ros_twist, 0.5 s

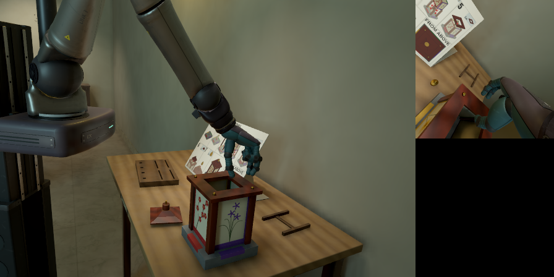R 546 57 1015, 12 -20 -97, 83 56 -1, 46, tips 15 16 124, 24 77 125, 6 77 125, -10 41 63, -22 40 57. Base. Camera 507 -671 1294, -8 96 -26, 99 10 7

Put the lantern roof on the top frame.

twist: {linear: {x: -0.199, y: 0.066, z: 0.026}, angular: {x: -0.09, y: -0.13, z: 0.96}}
gripper: {position: 0.046}
thumb: {thumb_x: 0.000, thumb_y: 0.000, thumb_z: 0.000}
index: {index_x: 0.000, index_y: 0.000, index_z: 0.000}
middle: {middle_x: 0.000, middle_y: 0.000, middle_z: 0.000}
ring: {ring_x: 0.000, ring_y: 0.000, ring_z: 0.005}
little: {little_x: -0.001, little_y: 0.000, little_z: 0.003}
cmd_vel: {linear: {x: 0.000, y: 0.000}, angular: {z: 0.000}}
